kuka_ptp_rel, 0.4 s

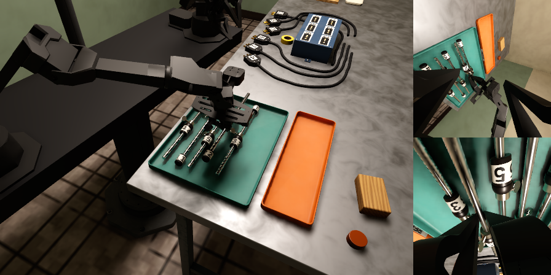R joints 39 47 54 19 67 -65, 485 -41 54, -2 38 -93, -99 -15 -4, 9. L joints 57 -6 113 -46 36 -31, 379 142 235, 72 -32 -62, 54 -29 79, 66. Camera 754 -538 587, -39 58 -72, 82 57 2

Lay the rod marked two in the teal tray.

R: PTP_REL {A1 0.00, A2 1.53, A3 2.21, A4 0.24, A5 -3.85, A6 -2.04}
R: GRIP(0.0)
L: PTP_REL {A1 -0.53, A2 -2.47, A3 2.50, A4 0.56, A5 -0.48, A6 -0.65}
